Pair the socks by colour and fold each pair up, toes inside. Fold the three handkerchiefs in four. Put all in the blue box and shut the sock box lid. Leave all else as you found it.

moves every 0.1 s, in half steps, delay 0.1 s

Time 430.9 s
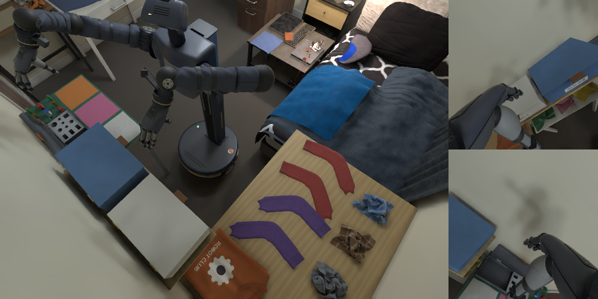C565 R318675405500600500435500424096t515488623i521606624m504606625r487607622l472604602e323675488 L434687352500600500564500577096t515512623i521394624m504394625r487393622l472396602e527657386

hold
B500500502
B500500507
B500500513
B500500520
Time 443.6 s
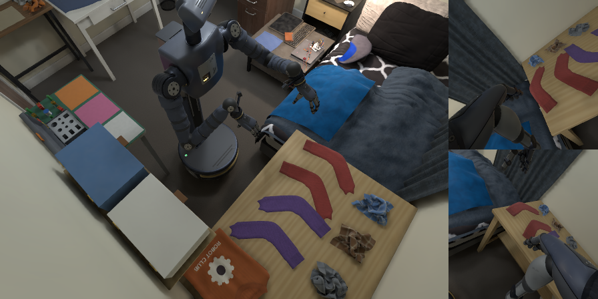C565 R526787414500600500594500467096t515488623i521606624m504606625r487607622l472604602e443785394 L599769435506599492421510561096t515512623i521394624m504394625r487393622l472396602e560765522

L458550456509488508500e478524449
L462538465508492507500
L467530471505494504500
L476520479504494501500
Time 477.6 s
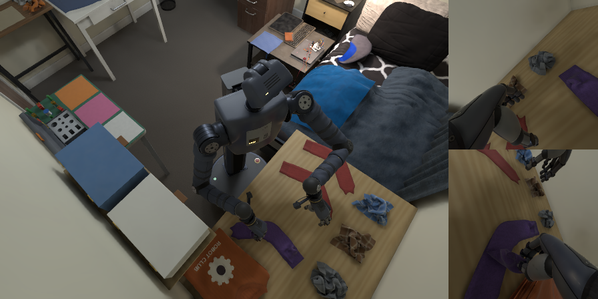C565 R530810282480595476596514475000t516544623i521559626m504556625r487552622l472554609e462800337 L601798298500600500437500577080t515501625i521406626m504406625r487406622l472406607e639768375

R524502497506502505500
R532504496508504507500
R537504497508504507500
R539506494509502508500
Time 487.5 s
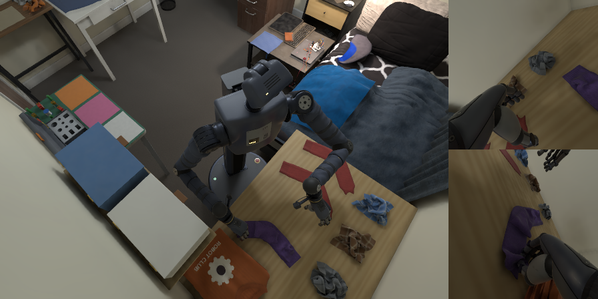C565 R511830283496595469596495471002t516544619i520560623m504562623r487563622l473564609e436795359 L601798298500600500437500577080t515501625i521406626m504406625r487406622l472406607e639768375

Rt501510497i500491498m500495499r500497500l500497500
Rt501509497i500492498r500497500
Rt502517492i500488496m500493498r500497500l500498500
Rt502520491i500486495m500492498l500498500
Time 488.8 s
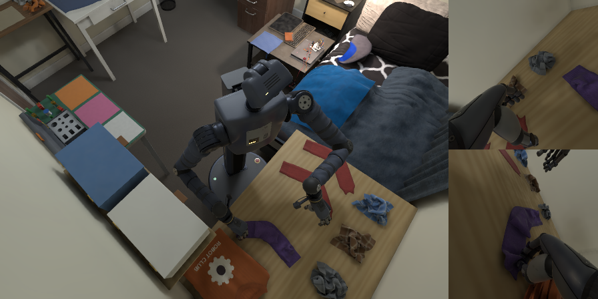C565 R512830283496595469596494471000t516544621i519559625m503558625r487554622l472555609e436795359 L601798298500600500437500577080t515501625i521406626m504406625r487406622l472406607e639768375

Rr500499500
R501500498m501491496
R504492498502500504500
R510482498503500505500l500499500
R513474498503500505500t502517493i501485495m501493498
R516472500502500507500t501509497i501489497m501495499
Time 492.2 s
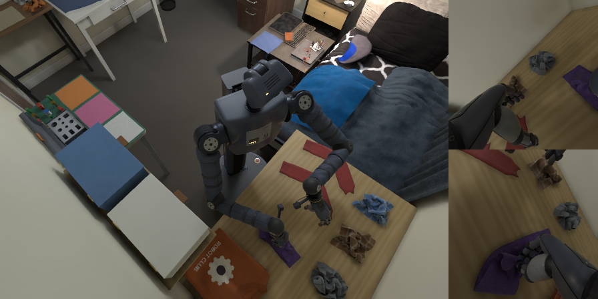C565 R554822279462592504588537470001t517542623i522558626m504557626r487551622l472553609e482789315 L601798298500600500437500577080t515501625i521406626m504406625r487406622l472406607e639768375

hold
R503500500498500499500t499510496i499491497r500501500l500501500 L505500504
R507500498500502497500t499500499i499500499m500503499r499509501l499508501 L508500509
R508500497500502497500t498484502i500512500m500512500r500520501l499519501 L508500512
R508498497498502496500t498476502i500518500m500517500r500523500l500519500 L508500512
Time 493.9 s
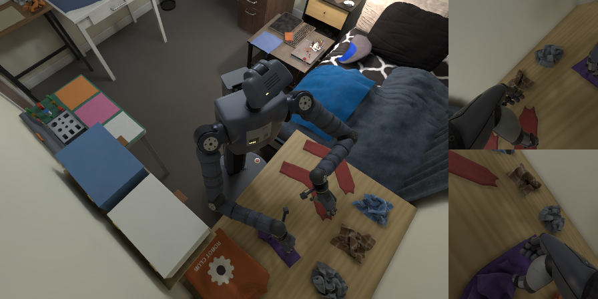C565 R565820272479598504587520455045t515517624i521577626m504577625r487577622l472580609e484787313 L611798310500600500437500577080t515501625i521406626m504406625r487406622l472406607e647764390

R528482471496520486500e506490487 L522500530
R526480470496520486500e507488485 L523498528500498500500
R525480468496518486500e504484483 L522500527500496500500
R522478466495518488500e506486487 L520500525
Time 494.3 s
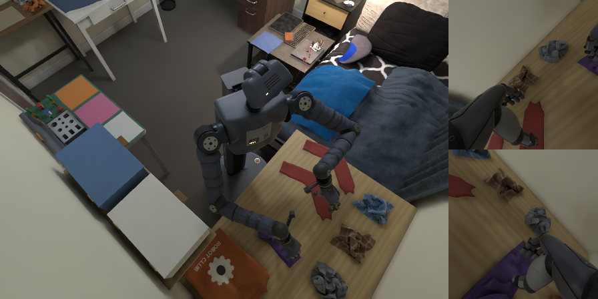C565 R570816266489599503582511444045t515517624i521577626m504577625r487577622l472580609e485785311 L615798316500600500436500577080t515501625i521406626m504406625r487406622l472406607e650763396

R517478467495518488500 L517500523500498500500
R515480471496516489500 L514500517500498500500
R512484474497514492500 L511500515
R508486478497510495500 L508500509500498500500
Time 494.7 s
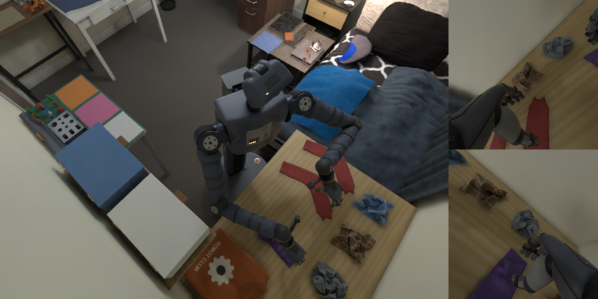C565 R575812259498600501575503433045t515517624i521577626m504577625r487577622l472580609e487783309 L619798320500600500435500576080t515501625i521406626m504406625r487406622l472406607e652760402

R505492488 L505498504
R501496496498502499500 L502498501
hold
hold
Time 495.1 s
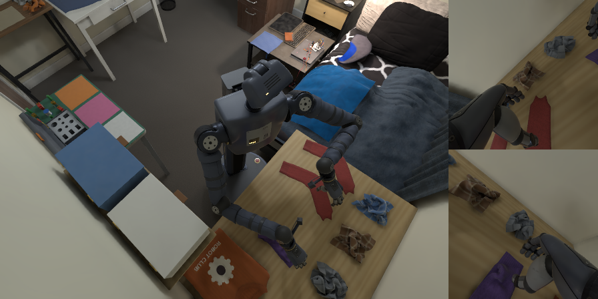C565 R576810257500600500572500431045t515517624i521577626m504577625r487577622l472580609e489783308 L619798321500600500434500575080t515501625i521406626m504406625r487406622l472406607e653759404

R500510497502502501500
R501522496503506503500
R502532494505508504500
R502540491505510504500
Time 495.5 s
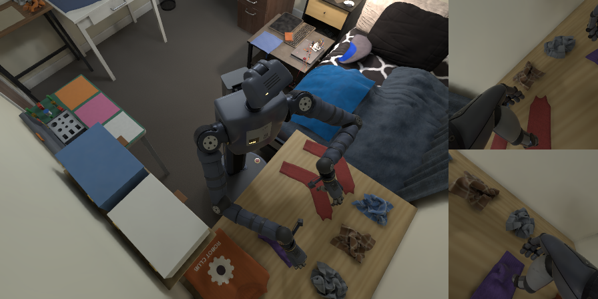C565 R576814256498600502569503428045t515517624i521577626m504577625r487577622l472580609e490783309 L619798321500600500434500575080t515501625i521406626m504406625r487406622l472406607e653759404

R501542493505510504500
R501544496505510504500
R501544498
R500540500
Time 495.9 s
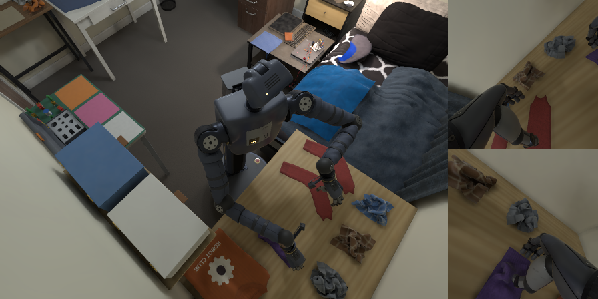C565 R576823255496600506564507424045t515517624i521577626m504577625r487577622l472580609e493783310 L619798321500600500434500575080t515501625i521406626m504406625r487406622l472406607e653759404

R499534502
R499526502
R500514500
hold
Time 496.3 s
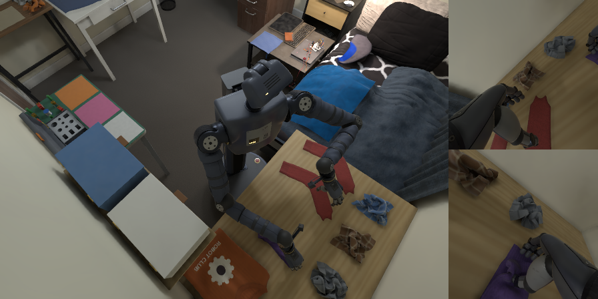C565 R576829255496600505564506424045t515517624i521576625m504577625r487577622l472580609e493785312 L619798321500600500434500575080t515501625i521406626m504406625r487406622l472406607e653759404

hold
hold
Rt500504500i500498500m500499500r500494500l500493500
Rt501511499i500495500m500498500
Rt500505500i500498500m500499500r500495500
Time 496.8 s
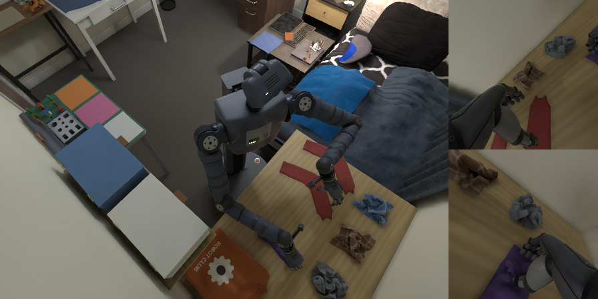C565 R576829255496600505565506424040t515520624i521575625m504576625r487573622l472574609e493785312 L619798321500600500434500575080t515501625i521406626m504406625r487406622l472406607e653759404

Rt500499500m500499500r500502500l500503500
Rt500502500i500498500r500497500l500498500
Rt501512498i500493499m500497500
Rt501520495i500489498m500495499
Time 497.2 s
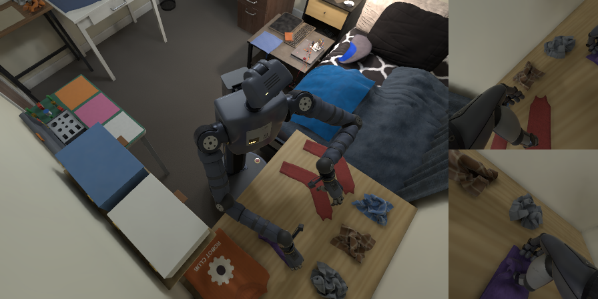C565 R576829255496600505565506424032t516526624i521571625m504574625r487570622l472572609e493785312 L619798321500600500434500575080t515501625i521406626m504406625r487406622l472406607e653759404

Rt501517495i500490498m500494499r500498500l500497500
Rt501513496i500492498m500494499r500497500l500496500
R499504502t500503500i500496500m500497500r500496500l500496500
Rt500505499i500495499m500496500r500496500l500496500
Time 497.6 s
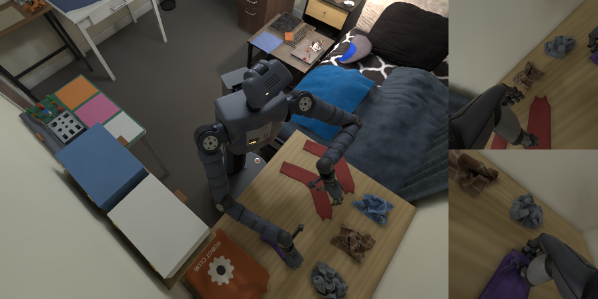C565 R576830255496600505565506424008t516542620i521562623m504568624r487567622l472569609e493785312 L619798321500600500434500575080t515501625i521406626m504406625r487406622l472406607e653759404

Rt500503499r500497500
Rt501510496i500492498m500495499r500497500l500497500
Rt501509497
Rt502516494i499489497m500495499r500498500l500498500
Rt502518492i499487496m500494499r500498500l500498500
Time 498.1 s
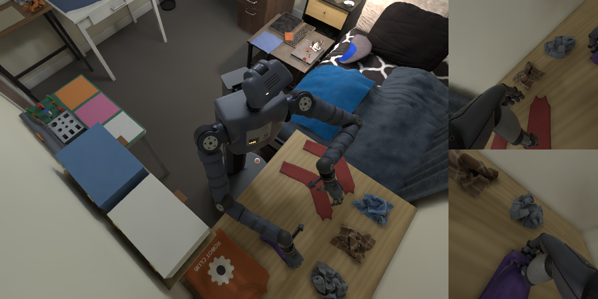C565 R576830255496600505564506424004t516543620i521561624m504563623r487562622l472564609e493785312 L619798321500600500434500575080t515501625i521406626m504406625r487406622l472406607e653759404

Rt502519491i499486495r500497500l500498500
Rt503520490i499484495m500493498r500497500l501497500
Rr500497500
Ri500484494m500493497l500498500
Rt503522489i500483493m500493497r500498500l500498500
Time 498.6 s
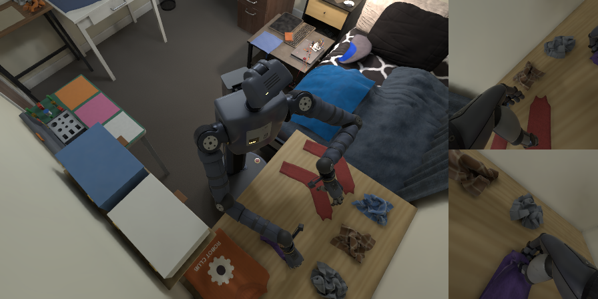C565 R576829255496600505565506424002t516543621i520560625m504561624r487558622l473560609e493785312 L619798322500600500434500575080t515501625i521406626m504406625r487406622l472406607e653759404

hold
Ri499483494m501493498
Rr500499500l500499500
Rt503523489m501492498
Ri498482493m500492497r500498500l500499500
Rt502524488l500499500
R499498502i499481493m500491497l500499500
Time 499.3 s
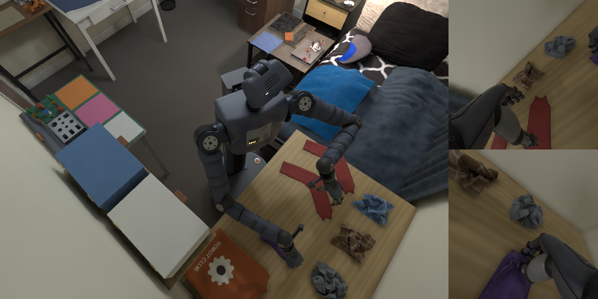C565 R576829255496600505565506424002t516544622i520560625m504561625r487556622l472558609e493785312 L619798322500600500434500575080t515501625i521406626m504406625r487406622l472406607e653759404

R495486503497500500500l500499500
R493474505497498497500r500499500l500499500
R492466509495498496500t503525487i498480492m501491496r500498500l500499500
R491464511495498496500l500499500
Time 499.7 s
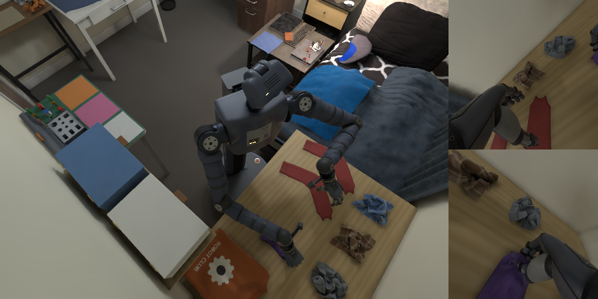C565 R575824256498600503565503424001t517543622i522560626m504560625r487555622l472556609e490786312 L619798321500600500434500575080t515501625i521406626m504406625r487406622l472406607e653759404

R488466514495498496500
R487468515495498496500e470500495
R484470515495498496500e465498491
R483472517494498495500e466502497
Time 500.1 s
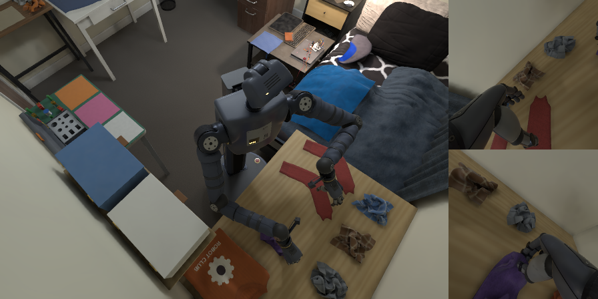C565 R573818259500600499566499425001t516544622i520560626m504560625r487554622l472556609e486786312 L620798321500600500434500575080t515501625i521406626m504406625r487406622l472406607e653759404

R480474523494498495500
R479476524497498495500
R479480524497498495500
R478484523495498496500
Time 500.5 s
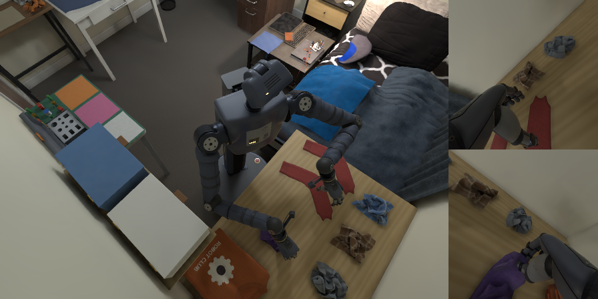C565 R569812263505600495567493426001t516544622i520560626m504560625r487553622l472556609e479788312 L619798321500600500434500575080t515501625i521406626m504406625r487406622l472406607e653759404

R478486523495498496500t503525487
R483490517497498497500
hold
R499500502
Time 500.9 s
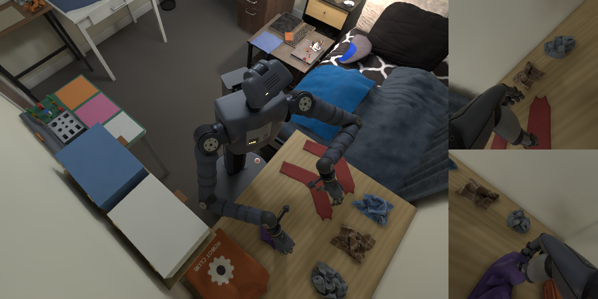C565 R565810268508599492568489428001t516544622i520560626m504560625r487553622l472556609e473789315 L619798321500600500434500575080t515501625i521406626m504406625r487406622l472406607e653759404

hold
hold
hold
R491500508498500499500
R483500517495500496500
